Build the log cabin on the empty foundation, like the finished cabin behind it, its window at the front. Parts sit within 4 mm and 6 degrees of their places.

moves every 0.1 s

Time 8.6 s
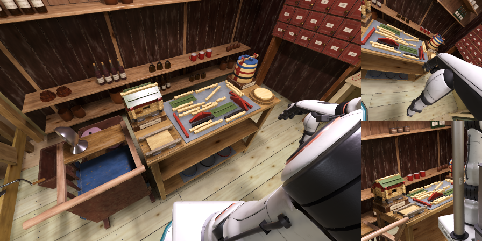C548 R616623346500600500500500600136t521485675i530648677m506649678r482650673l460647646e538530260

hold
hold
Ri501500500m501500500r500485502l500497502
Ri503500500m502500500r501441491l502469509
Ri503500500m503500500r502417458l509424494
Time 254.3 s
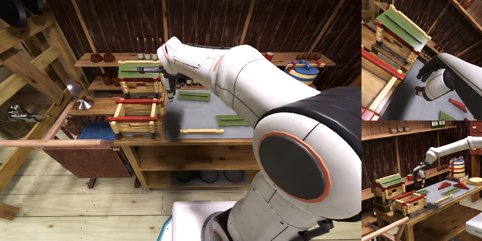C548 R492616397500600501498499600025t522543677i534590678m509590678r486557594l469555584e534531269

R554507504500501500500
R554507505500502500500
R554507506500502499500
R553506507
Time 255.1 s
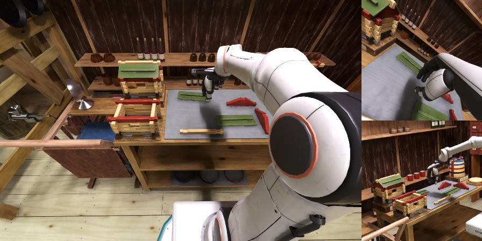C548 R538622403499600500501500600025t521543677i534590678m509590678r486557594l470555584e538531270

R553507513
R553508514
R552508515500501499500
R550507515
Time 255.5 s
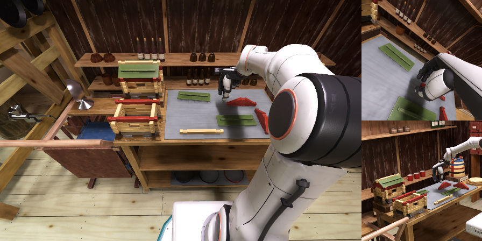C548 R560626410499600498502502600025t521543677i534590678m509590678r486557594l470555584e542532279

R550506516
R550507517501501499500
R550507517
R545508515500501499500
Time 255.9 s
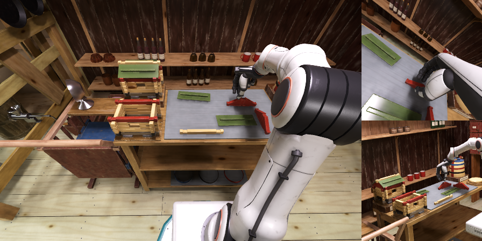C548 R582629417499600498503502600025t521543677i534590678m509590678r486557594l470555584e549536291

R537508513
R526510509
R516510505
R506505502
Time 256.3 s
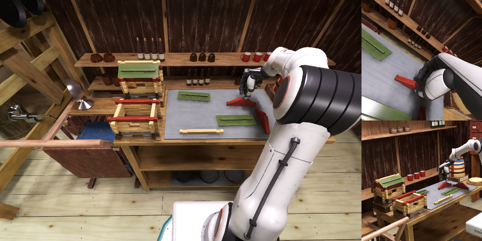C548 R592634421499600498503502600025t521543677i534590678m509590678r486557594l470555584e555541298

R501500500
hold
hold
hold
hold
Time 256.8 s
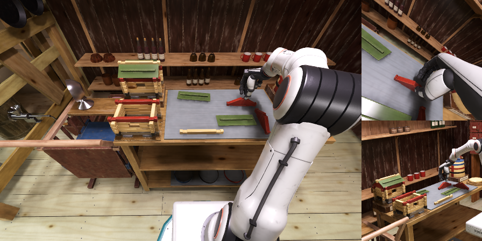C548 R592634421500600498503502600025t521543677i534590678m509590678r486557594l470555584e555541298

R499499499
hold
hold
R499505499501500500500
R499512499
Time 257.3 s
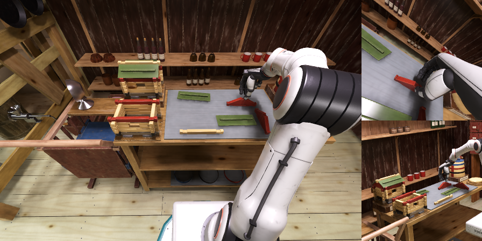C548 R592635421500600499503501600025t521543677i534590678m509590678r486557594l470555584e555541298

R500515498501501500500
R500514499
R500511499
R500508499
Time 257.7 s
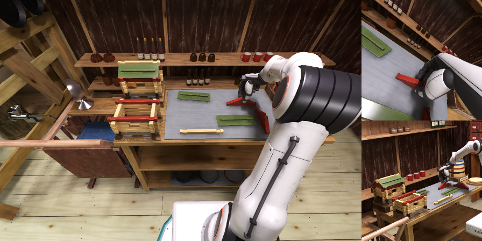C548 R592640421500600500504500600025t521543677i534590678m509590678r486557594l470555584e556541299

R500504498
hold
hold
Rt500503500i500498500m500496500
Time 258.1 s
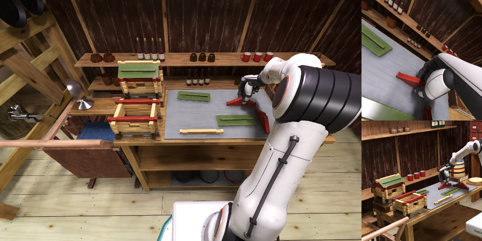C548 R592642420500600500504500600025t521543677i534589678m509590678r486557594l470555584e556541299

Rt500505500i500496500m500494500
Rt500505500i500495500m500494500
Rt500505500i500495500m500494500
Rt499500500i500495500m500499499
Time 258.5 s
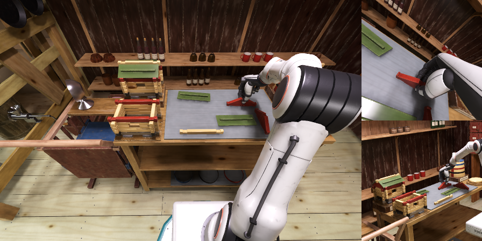C548 R592642421500600500504500600015t522547677i534584678m509584679r486557594l470555584e556541299

Rt500500499i500495500
Rt500509498i499498499m499495498r500500499l500500499
Rt501517495i499496498m499492497r500500496l500501497
Rt502522493i498493497m499489496l501501496
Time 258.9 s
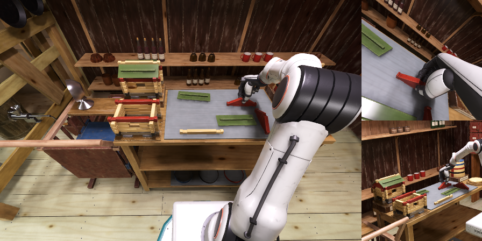C548 R592642421500600500504500600013t521549677i534583678m509583678r486557591l470556582e556541300

Rr500500496l501501496
Rt502519494r500500496l501501496
Ri499491497r500500496
Rr500501496l500501497
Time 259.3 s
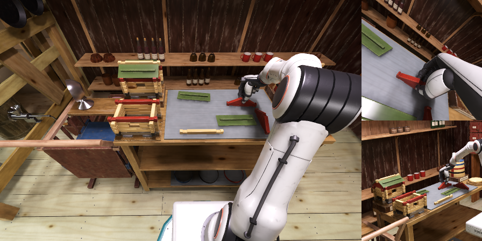C548 R592642421500600500504500600012t522549676i534583678m509583678r486557586l470557578e556541299

Rr499501496l500501497
hold
R499497500r499501496l500501497
R499488499
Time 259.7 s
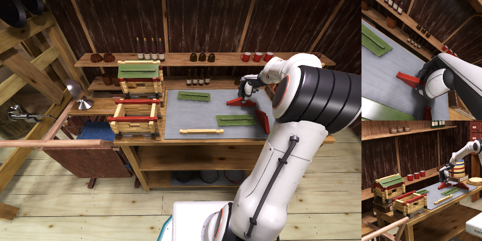C548 R592642421500600500504500600013t522549676i534583678m509583678r486558582l469559574e556541299

R497478498
R485473495500499500500r500502498l500501499
R470475492500498500500
R458480489500496500500
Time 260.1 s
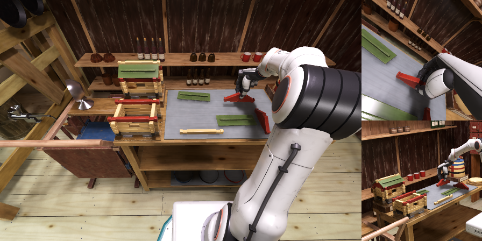C548 R583631419500600500502500600013t522549676i534583678m509583678r486560580l469560573e552538294

R452484487500494500500
R449486486499491500500
R449486487499489500500
R449486487500487500500
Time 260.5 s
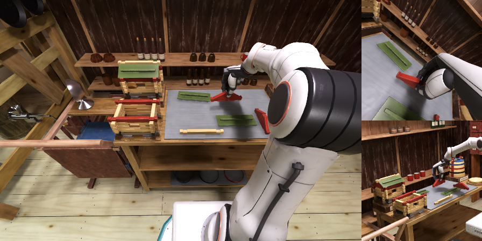C548 R561625413501600500488500599012t522549676i534583678m509583678r486560580l469560573e545534285

R450487486500484501500
R450486487499482501500
R451487487499482501500
R451487487499481502500
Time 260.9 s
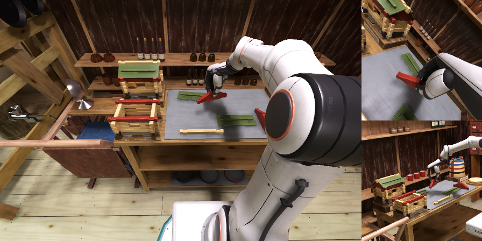C548 R540620408502600500463500593012t522549676i534583678m509583678r486560580l469560573e541532280

R452487487499481502500t501518494m499489495r500501499
R451487488499481502500
R450487487500482501500
R450487487500482501500
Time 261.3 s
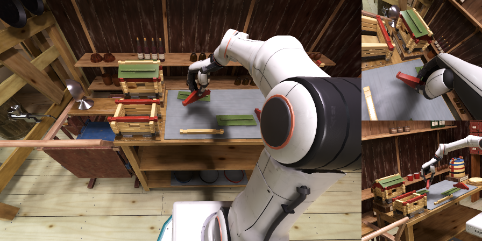C548 R519615403502600501439500579013t522549676i534583678m509583678r486561579l469560572e539532278

R451486487499481501500
R451486488499481502500
R451487487499481502500
R452487487499482501500
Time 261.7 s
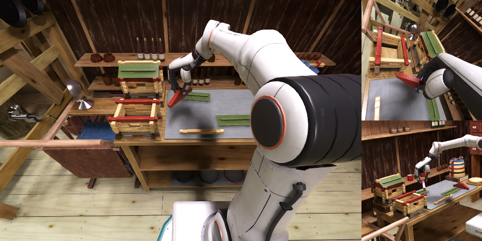C548 R500610398501600500421501562013t522549676i534583678m509583678r486561579l469560572e537532280

R451487487500482501500
R451487487500481502500
R452487487499481502500
R452487488499482501500
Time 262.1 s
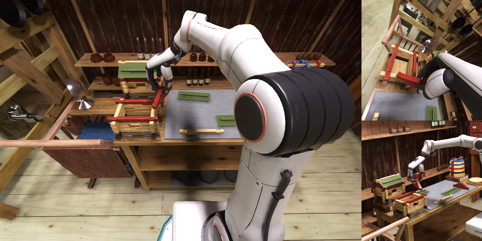C548 R476604392501600500406501534012t522549676i534583678m509583678r486561579l469560572e533534285

R451487488499482501500
R450487487500483501500
R451487487500485502500
R451487486499487502500
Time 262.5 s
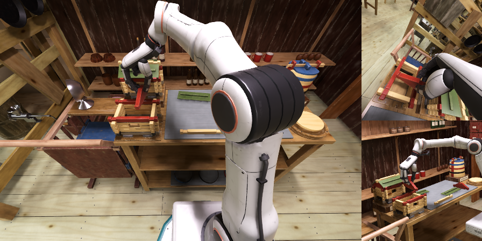C548 R454598387501600500401501511012t522549676i534583678m509583678r486561579l469560572e526537292

R450488486499489501500
R449493486500492501500
R451499487500494501500
R459510489
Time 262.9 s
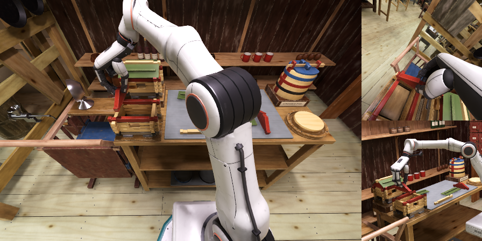C548 R432597382502600500400502499012t522549676i534583678m509583678r486561579l469560572e517542298

R468520491500499502500
R482523494t500518495i498491497
R494520498
R500510499
